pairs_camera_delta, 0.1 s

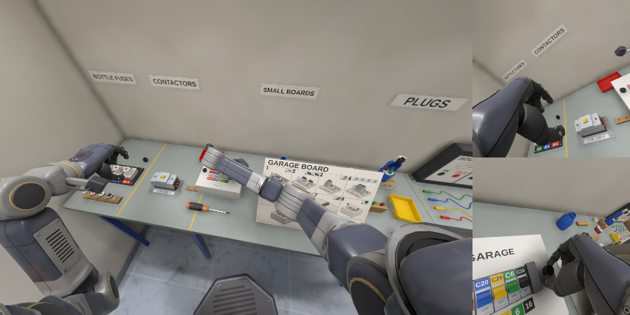R 10 84 773, 3 66 75, 84 -42 34, 7, tips 12 33 124, 17 63 124, 7 45 63, -10 43 56, -22 42 51. L -345 26 487, 0 33 94, 0 94 -33, 32, tips 15 -15 124, 15 -78 126, 7 -44 74, -10 -40 66, -22 -39 59. Base. Camera 725, 0 -67 -74

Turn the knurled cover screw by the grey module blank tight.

R: position x=+1 y=+0 z=+0 rotation rx=-0.1 ry=+12.2 rz=+12.5 grip=-7 thumb thumb_x=+4 thumb_y=+18 thumb_z=-6 index index_x=+2 index_y=-13 index_z=-4 middle middle_x=+0 middle_y=+0 middle_z=+0 ring ring_x=+0 ring_y=+0 ring_z=+0 little little_x=+1 little_y=+0 little_z=+0 | L: position x=+0 y=+0 z=+0 grip=-1 thumb thumb_x=+0 thumb_y=+0 thumb_z=+0 index index_x=+0 index_y=+0 index_z=+0 middle middle_x=+0 middle_y=+0 middle_z=+0 ring ring_x=+0 ring_y=+0 ring_z=+0 little little_x=+1 little_y=+0 little_z=+0 | base forward=+0 left=+0 turn_left=+0.0
